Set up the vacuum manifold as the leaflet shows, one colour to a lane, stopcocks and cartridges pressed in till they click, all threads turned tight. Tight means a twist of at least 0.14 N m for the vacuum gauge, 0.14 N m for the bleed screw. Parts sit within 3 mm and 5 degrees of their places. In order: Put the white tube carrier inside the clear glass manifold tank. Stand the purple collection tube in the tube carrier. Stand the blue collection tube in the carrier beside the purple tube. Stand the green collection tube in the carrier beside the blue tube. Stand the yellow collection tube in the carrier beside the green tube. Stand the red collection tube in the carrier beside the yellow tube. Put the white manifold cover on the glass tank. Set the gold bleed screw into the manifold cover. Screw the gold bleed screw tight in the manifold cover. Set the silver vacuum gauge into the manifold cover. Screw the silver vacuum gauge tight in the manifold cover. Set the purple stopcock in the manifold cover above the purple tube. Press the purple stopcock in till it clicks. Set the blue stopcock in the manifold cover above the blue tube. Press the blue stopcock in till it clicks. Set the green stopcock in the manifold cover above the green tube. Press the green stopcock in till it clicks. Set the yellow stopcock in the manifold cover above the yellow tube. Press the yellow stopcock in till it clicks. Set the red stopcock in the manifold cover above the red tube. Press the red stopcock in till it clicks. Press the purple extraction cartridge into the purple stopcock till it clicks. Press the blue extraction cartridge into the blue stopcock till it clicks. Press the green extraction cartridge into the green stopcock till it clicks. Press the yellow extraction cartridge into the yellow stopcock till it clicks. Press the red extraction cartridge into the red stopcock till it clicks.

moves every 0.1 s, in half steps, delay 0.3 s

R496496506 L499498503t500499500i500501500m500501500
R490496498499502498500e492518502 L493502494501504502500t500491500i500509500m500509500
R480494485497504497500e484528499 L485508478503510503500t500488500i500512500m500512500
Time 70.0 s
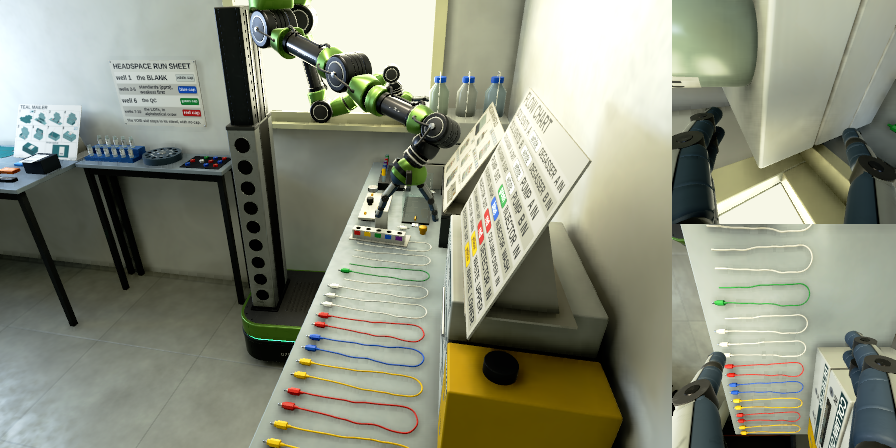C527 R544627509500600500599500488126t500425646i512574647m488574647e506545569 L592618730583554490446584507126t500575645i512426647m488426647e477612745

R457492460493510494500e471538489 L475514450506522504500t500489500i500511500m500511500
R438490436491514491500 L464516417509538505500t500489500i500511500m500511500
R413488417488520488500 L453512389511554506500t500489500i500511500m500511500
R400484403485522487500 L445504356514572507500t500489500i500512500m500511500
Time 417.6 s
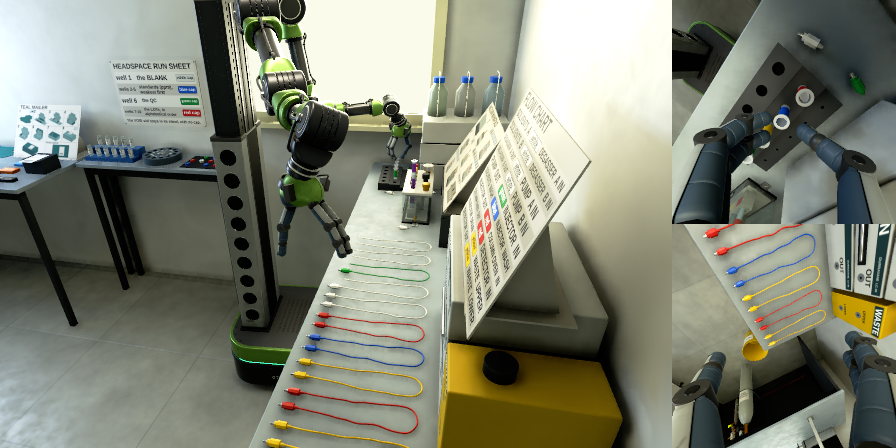C527 R486605430514595471586474456126t500425646i512574647m488574647e467549521 L562660718491599496590510542028t500523646i512478647m488478647e465600711

hold
hold
L498500501
hold
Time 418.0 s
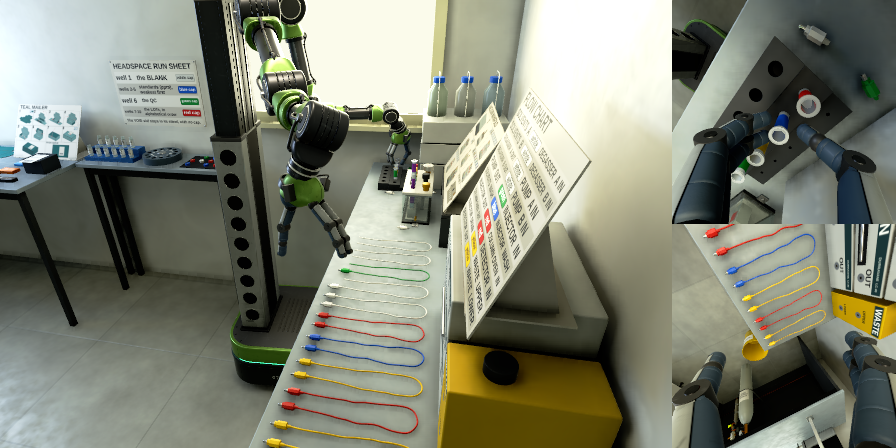C527 R487605430514595471586474456126t500425646i512574647m488574647e467549521 L562668718491599496590510542028t500523646i512478647m488478647e466600711

Lt500494500i500505500m500506500
hold
Li500505500
Lt500494500i500505500m500506500
Lt500494500i500505500m500506500
Li500505500m500506500
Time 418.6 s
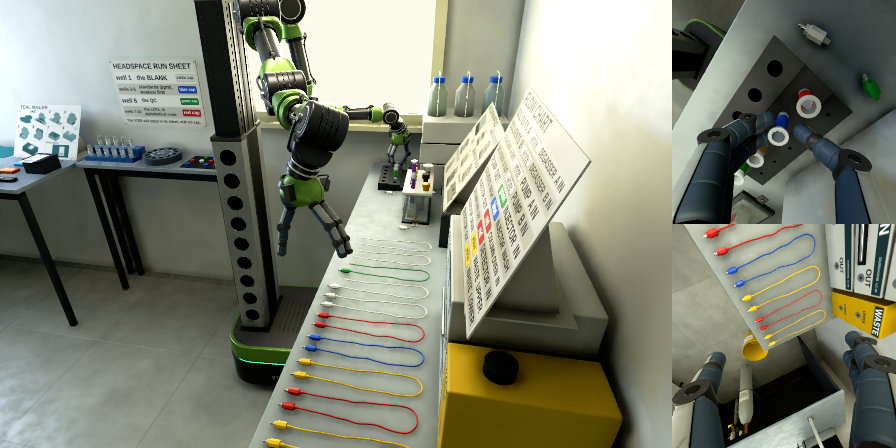C527 R487605430514595471586474456126t500425646i512574647m488574647e467549521 L562668718491599496590510542018t500518646i512482647m488483647e466600711

Lt500494500i500505500m500506500
Lt500499500i500505500m500501500
Li500506499m500501499
Lt500495498i500503499m500505498
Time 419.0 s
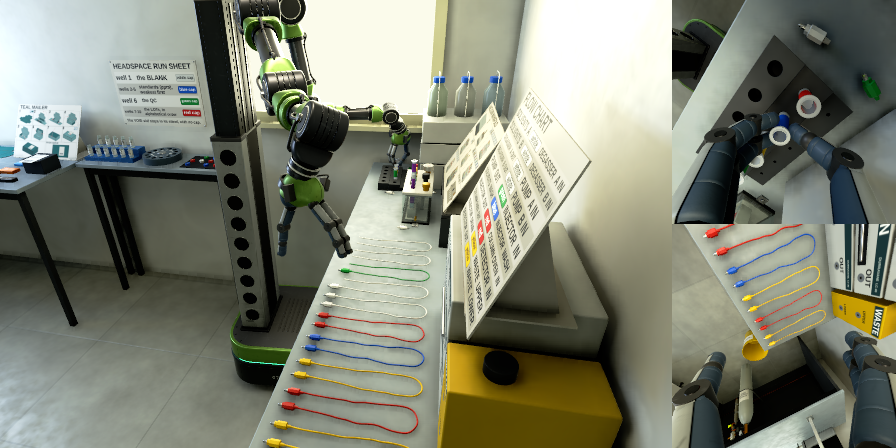C527 R487605430514595471586474456126t500425646i512574647m488574647e467549521 L562668718491599496590510542008t500513646i512487647m488488647e466600711

Lt500490496i500504498m500508497
hold
Li500505497
hold
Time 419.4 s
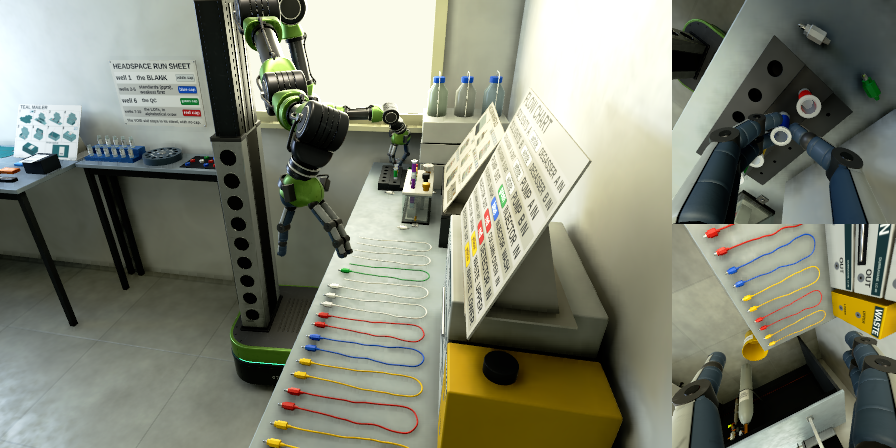C527 R487605430514595471586474456126t500425646i512574647m488574647e467549521 L562668718491599496590510542006t500512646i512490647m488489647e466600711

Lm500508498
Lm500508497
hold
hold
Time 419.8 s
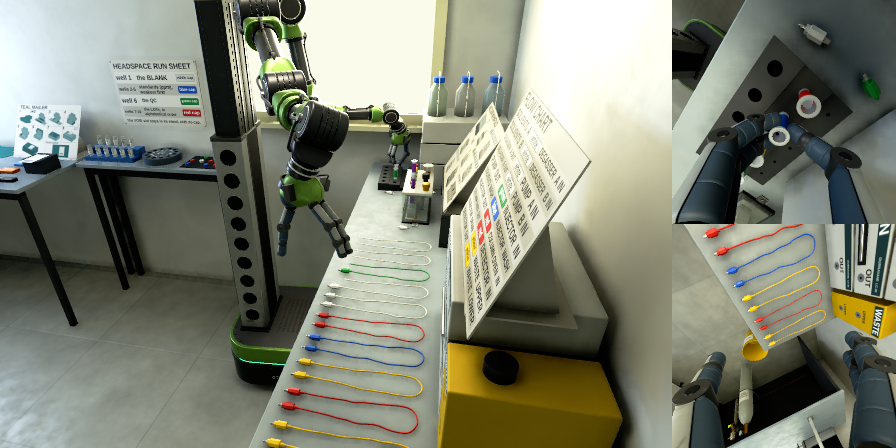C527 R487605430514595471586474456126t500425646i512574647m488574647e467549521 L562668718491599496590510542004t500511645i512489646m488490647e466600711

L501482502
L501460502
L499428498
L495402494501502502500
L495380480499504503500
L498366463498506501500
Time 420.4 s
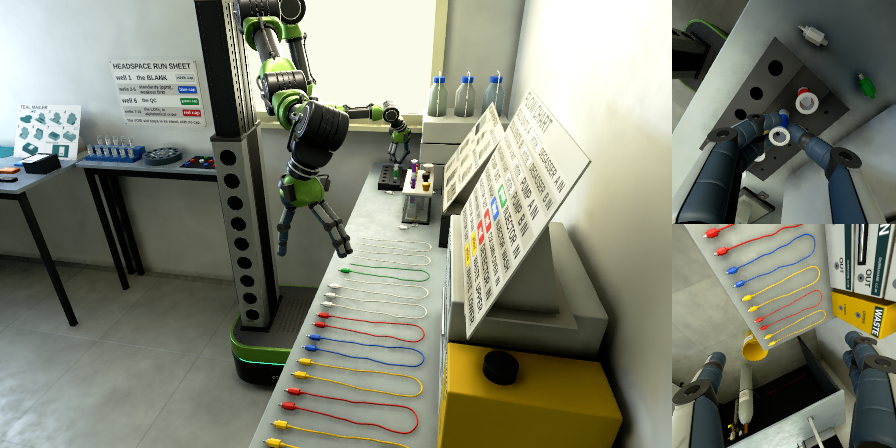C527 R487605430514595471586474456126t500425646i512574647m488574647e467549521 L563665718491599496590510542004t500511645i512489646m488490647e466600711

L502358446500508500500t500491496i500506498m500508497
L503358430499510498500t500490495i500507497m500509496
L502370409500512500500t500489495m500510496
L500390390500514500500i500508497
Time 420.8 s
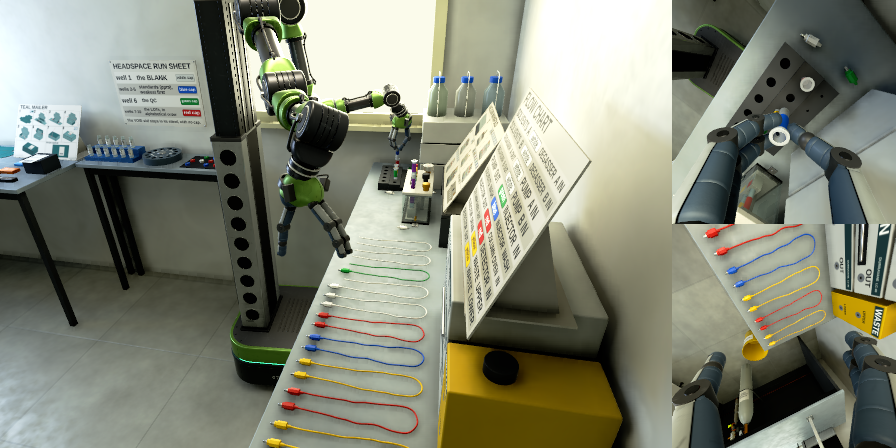C527 R486605431514595471586474456126t500425646i512574647m488574647e467549521 L563643713491599496591510540004t500511645i512489646m488490647e466600711

L497420369500516500500
L493448356500518500500t500490496
L491472348498520501500
L494488344498520501500t500493497i500505498m500508497
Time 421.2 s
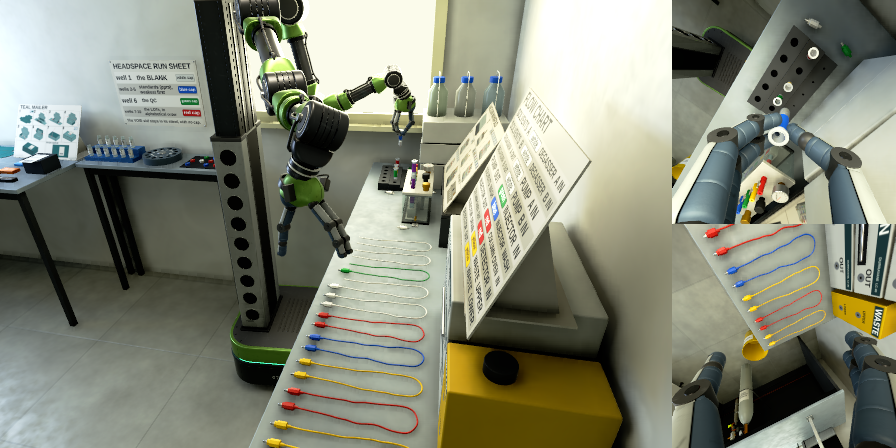C527 R487605430514595471586474456126t500425646i512574647m488574647e467549521 L563624697491600497594509533003t500510645i512489646m488490647e473599708

L502496343498520501500
L513498342498520501500t500492497i500506498
L514498339498522501500t500491496i500507498m500509496
L510498341498522501500t500490496m500510496
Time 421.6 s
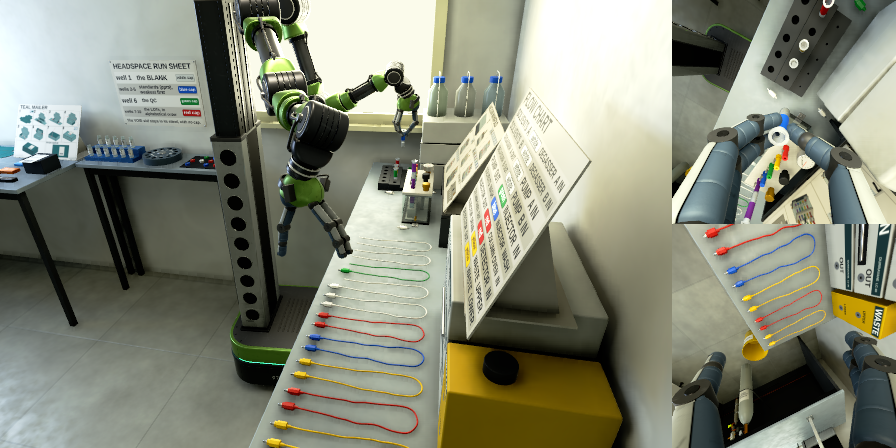C527 R486605430514595471586474456126t500425646i512574647m488574647e467549521 L563621672490600498597510523004t500510645i512489646m488490647e478597701

L506498341498522501500i500508497
L501498345498520501500
L501498363498518501500
L500498385497514499500
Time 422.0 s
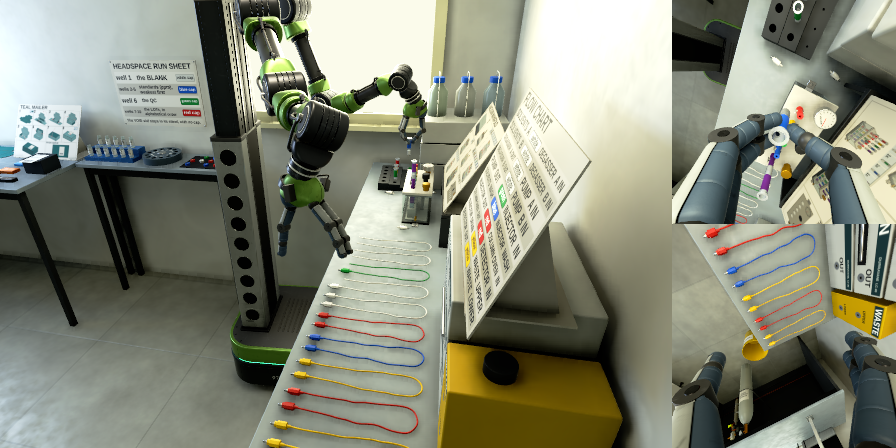C527 R487605430513595471586474456126t500425646i512574647m488574647e467549521 L566621646489599500599510511003t500510645i512490646m488490647e486593690

L500500419497510499500
L499502445497508499500
L497504470t500493497i500505498m500507497
L498508486
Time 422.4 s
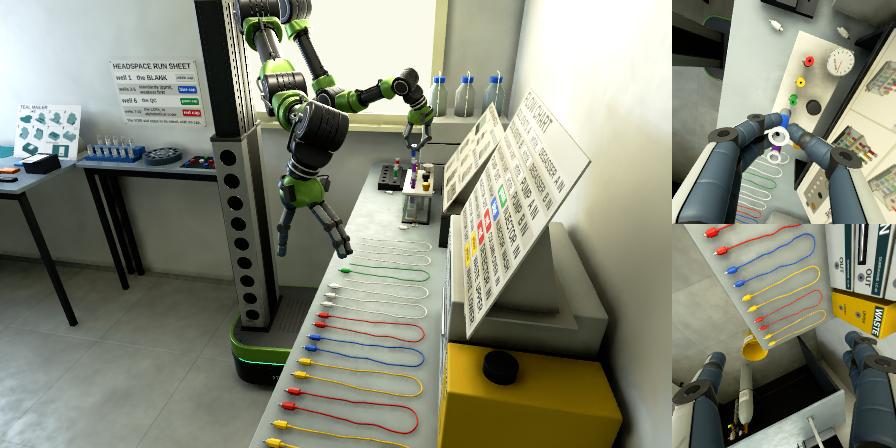C527 R487606430514595471586474456126t500425646i512574647m488574647e467549522 L567621627489599500599511503003t500510645i512490646m488490647e491588682

hold
hold
hold
hold
